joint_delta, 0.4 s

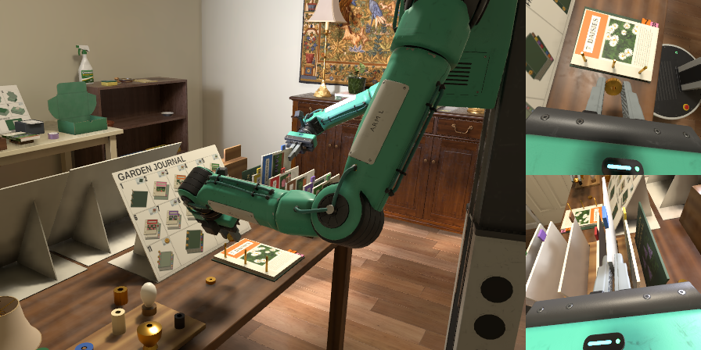R joints 9 58 -29 65 -44 72 -114, 490 -471 193, 25 86 -44, 96 -27 1, 5. L joints 16 20 -30 83 64 -80 97, 501 102 125, -14 -61 -78, -97 23 -1, 24. Torso joints 883. Base. Camera 131 1123 612, 26 -92 -29, -96 -28 3

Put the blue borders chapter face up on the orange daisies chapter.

R442556572591614528532495 L500500500499500500500477 B500500500
